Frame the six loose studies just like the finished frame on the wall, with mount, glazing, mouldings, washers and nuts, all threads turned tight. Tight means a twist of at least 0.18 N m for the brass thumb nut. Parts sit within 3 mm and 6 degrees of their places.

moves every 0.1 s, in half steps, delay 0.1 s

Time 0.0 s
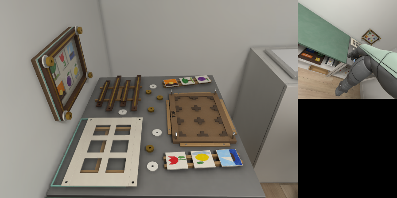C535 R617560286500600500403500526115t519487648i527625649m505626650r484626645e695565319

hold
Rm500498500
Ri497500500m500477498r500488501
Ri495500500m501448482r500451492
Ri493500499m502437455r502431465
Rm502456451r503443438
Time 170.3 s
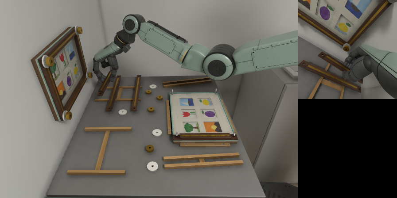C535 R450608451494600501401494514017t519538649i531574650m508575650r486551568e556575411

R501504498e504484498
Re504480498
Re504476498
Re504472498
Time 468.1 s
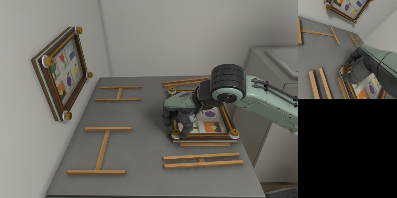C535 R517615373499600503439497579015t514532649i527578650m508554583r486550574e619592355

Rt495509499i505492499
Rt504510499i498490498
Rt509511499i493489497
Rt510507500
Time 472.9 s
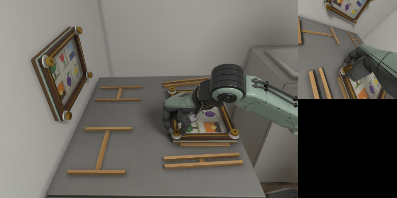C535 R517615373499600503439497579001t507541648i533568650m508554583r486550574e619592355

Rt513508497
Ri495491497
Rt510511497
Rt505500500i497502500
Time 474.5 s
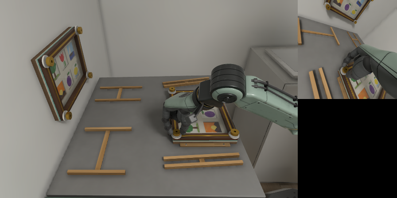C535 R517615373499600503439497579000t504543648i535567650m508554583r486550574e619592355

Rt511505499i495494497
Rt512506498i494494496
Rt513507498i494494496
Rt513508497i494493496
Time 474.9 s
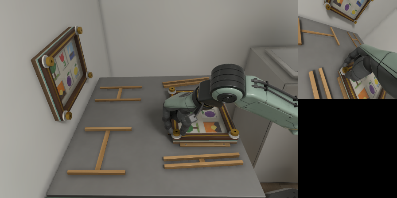C535 R517615374498600503439497579002t506540648i532569650m508554583r486550574e619592355

Rt513509497i495491497
Rt512510497i496490497
hold
Rt503498500i498502500
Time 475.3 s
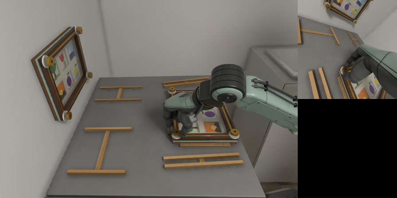C535 R517615374499600503439497579009t517536648i523574650m508554583r486550574e619592355

Rt501495500i500505500
Rt499496500i502504500
Rt493499500i507501500
Rt487504500i512496500
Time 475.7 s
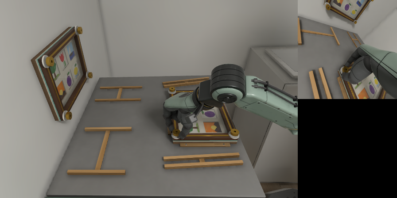C535 R517615373499600503439497579014t519533648i522577650m508554583r486550574e619592355

Rt485508500i514493500
Rt490509500i509492500
Rt498509500i501492499
Rt506510499i495490497
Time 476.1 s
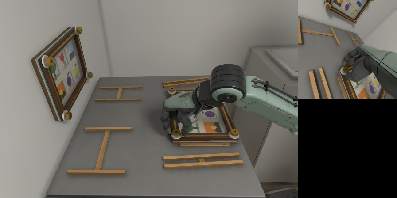C535 R517615373499600503439497579005t503538649i538572650m508554583r486550574e619592355

Rt509511499i493489497
Rt510506499i496493498
R500500500i496494498
Rt511505499i496494497
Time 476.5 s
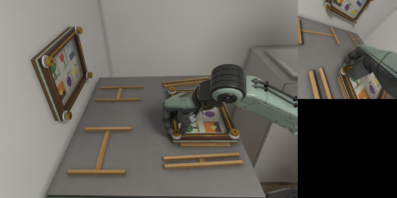C535 R517615373499600503439497579000t505543648i534567650m508554583r486550574e619592355

Rt511506499i494494497
Rt512506498i494494497
Rt512507497i494493496
Rt512509497i495492496
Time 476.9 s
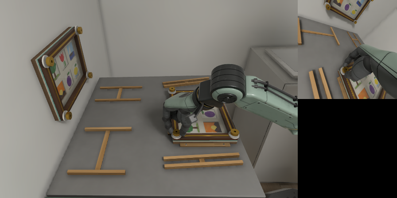C535 R517615374498600503439497579004t510539649i530571650m508554583r486550574e619592355

Rt511510497i495491497
hold
Rt504499500i497502500
Rt502496500i499504500
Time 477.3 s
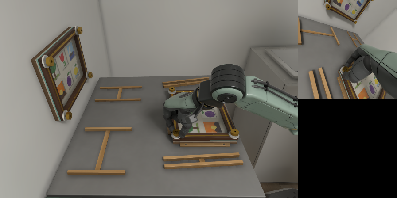C535 R517615374499600503439497579009t517536648i522574650m508554583r486550574e619592355

Rt501495500i500505500
Rt496497500i505503500
Rt489502500i511499500
Rt485507500i514494500
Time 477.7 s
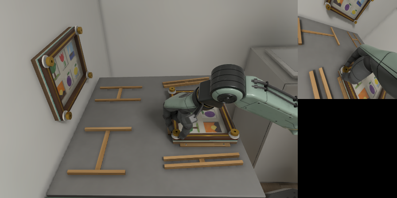C535 R517615373499600503439497579016t518531649i523578650m508554583r486550574e619592355

Rt487509500i512492500
Rt495509499i505492499
Rt504510499i498490498
Rt509511499i493488497
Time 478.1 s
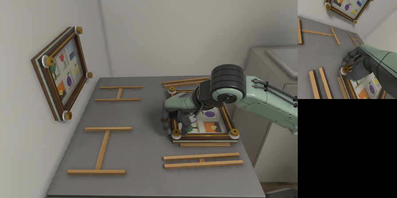C535 R517615373499600503439497579003t502540649i538570650m508554583r486550574e619592355

Rt510506500i494492498
hold
Rt510506499i496494497
Rt511506499i495494497
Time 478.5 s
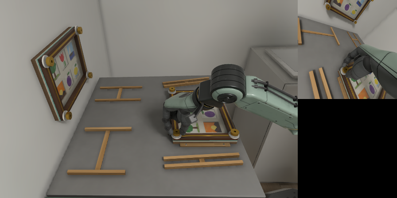C535 R517615373499600503439497579000t505542649i534567650m508554583r486550574e619592355

Rt512506498i494494497
Rt512507498i493494497
Rt513508497i494493496
Rt512509497i494491496
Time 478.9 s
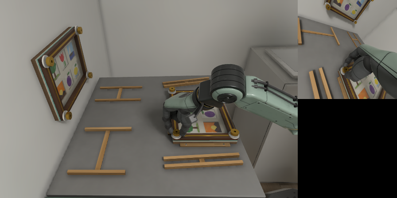C535 R517615373499600503439497579004t509539648i530571650m508554583r486550574e619592355

Rt511511497
Rt506500500i497501500
Rt503498500i499503500
Rt502496500i500504500
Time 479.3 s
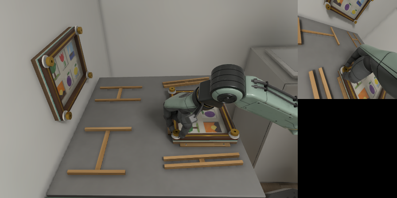C535 R517615374499600503439497579010t517535649i521575650m508554583r486550574e619592355

Rt499497500i503503500
Rt492500500i508500500
Rt486505500i513496500
Rt485509500i513492500
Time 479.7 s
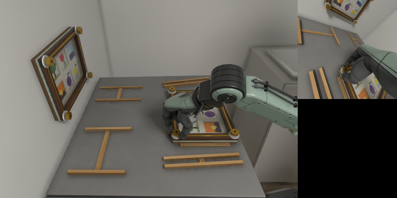C535 R517615373499600503439497579016t516532649i525578650m508554583r486550574e619592355

Rt492509499i508492499
Rt501509499i500491499
Rt508510499i495489498
Rt509510499i493489497
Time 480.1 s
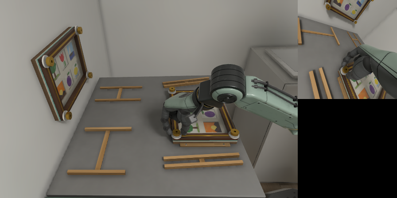C535 R517615373499600503439497579001t503542648i537569649m508554583r486550574e619592355

Rt510507500i495493498
Rt510506499i495493497
Rt511506499i495493497
Rt512506498i494493496
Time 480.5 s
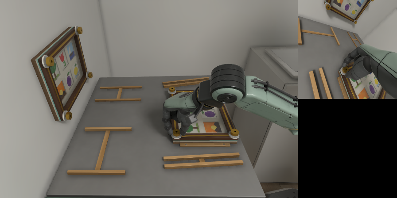C535 R517615373498600503439497579001t506541649i533568650m508554583r486550574e619592355

Rt513507498i494493496
Rt513509497i494492496
Rt512510497i494491497
Rt510511497i495490497
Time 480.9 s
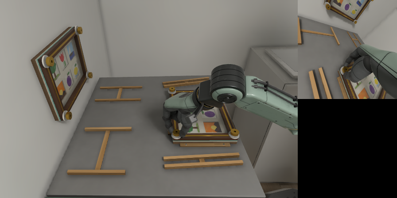C535 R517615374499600503439497579008t514537649i526573650m508554583r486550574e619592355

Rt508511497
Rt502498499i498502499
Rt501495499i500505499
R500500500t500496500i501505500
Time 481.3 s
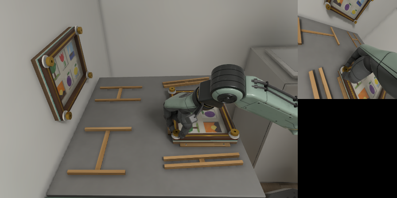C535 R517615374499600503439497579011t518535648i521575650m508554583r486550574e619592355

Rt495498500i506502500
Rt488503500i512497500
Rt485507500i514493500
Rt489509500i510492500
